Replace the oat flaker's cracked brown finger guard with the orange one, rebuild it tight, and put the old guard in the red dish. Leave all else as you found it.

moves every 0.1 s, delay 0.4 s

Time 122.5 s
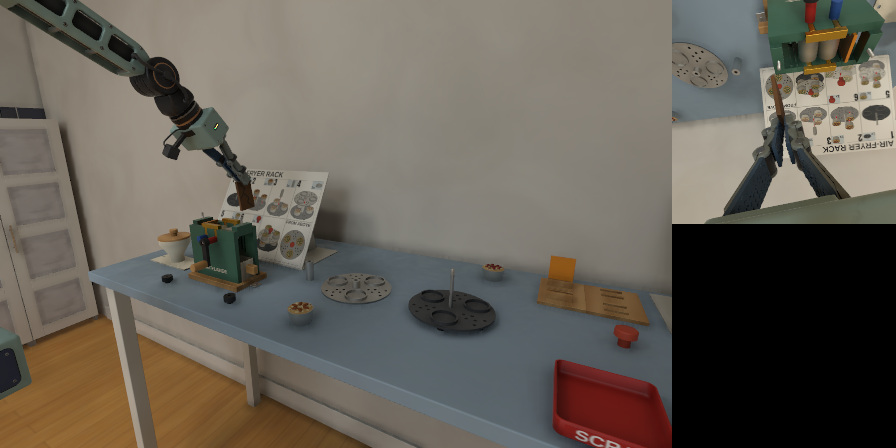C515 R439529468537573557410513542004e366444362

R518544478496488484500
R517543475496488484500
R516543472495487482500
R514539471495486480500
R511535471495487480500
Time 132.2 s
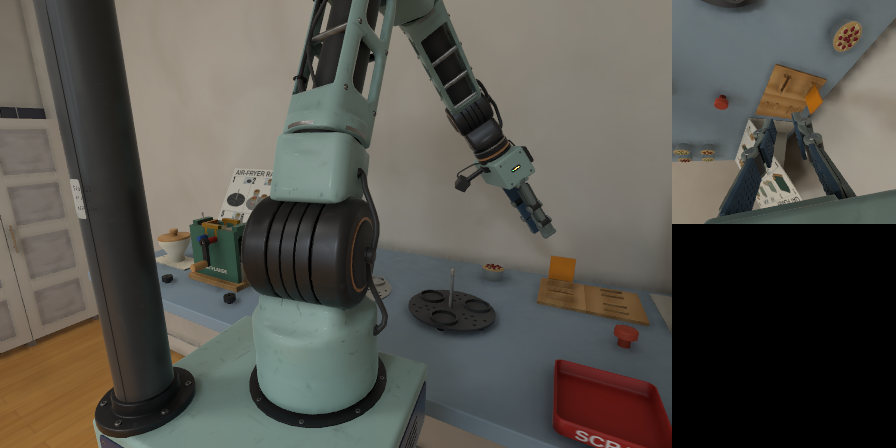C515 R601553427559581503495501600027e507452371

hold
hold
R501500501
R504503503500503500500
R510506507500507499500
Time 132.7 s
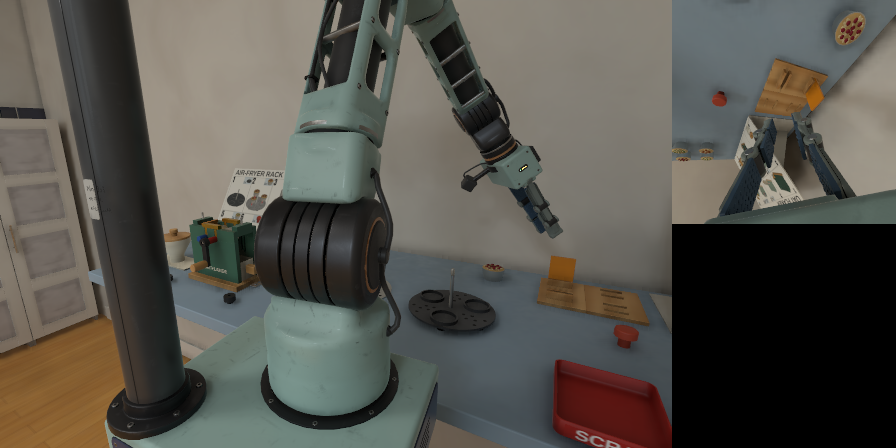C515 R603553426559581503495500600027e510452370

R519512515500513499500
R527516521499519498500
R533520525499522497500
R535521528500524497500
R533520525500522497500
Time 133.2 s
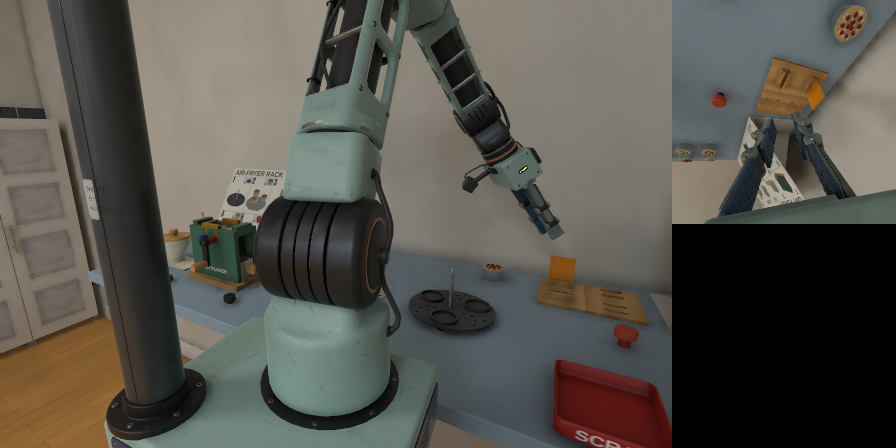C515 R605554428560580500500500600027e511454374

R530518522500520497500
R521512516500514498500
R514508511500509498500
R508503506501505498500
hold
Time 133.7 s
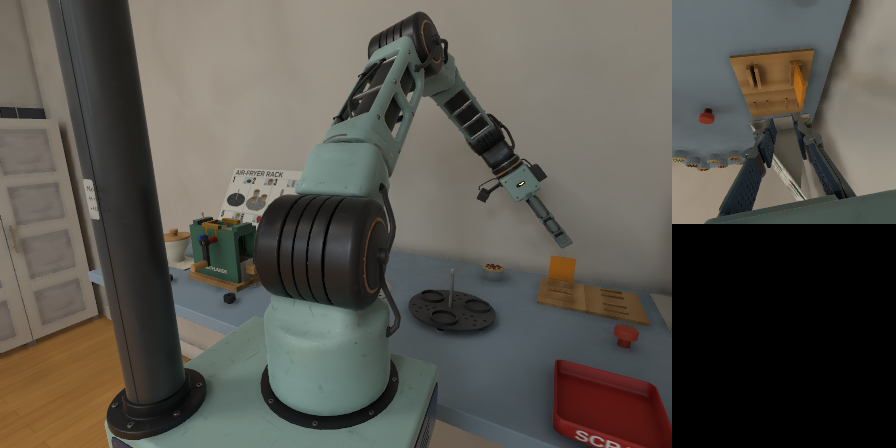C515 R622564442557578474540501592027e525480400

hold
R500500501
hold
R500500500500499500497
R500503500
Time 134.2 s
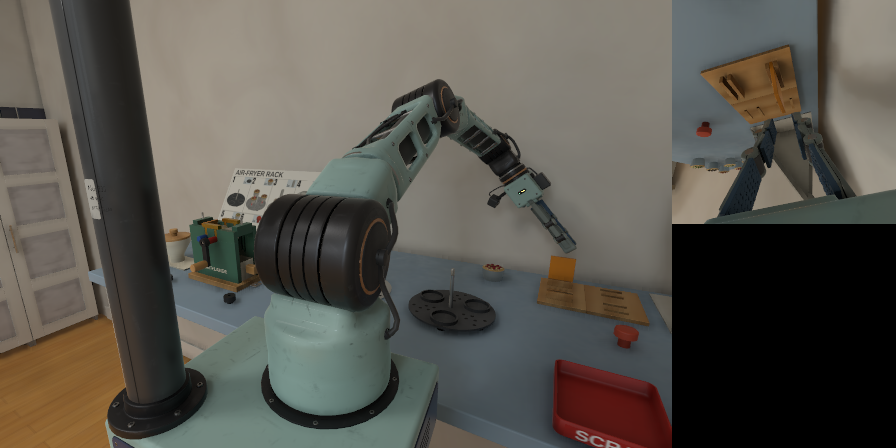C515 R629569447553577465555500583027e534498407

R500508501500500500495
R501514501
R501517501
R501516500
R501511500500499500500
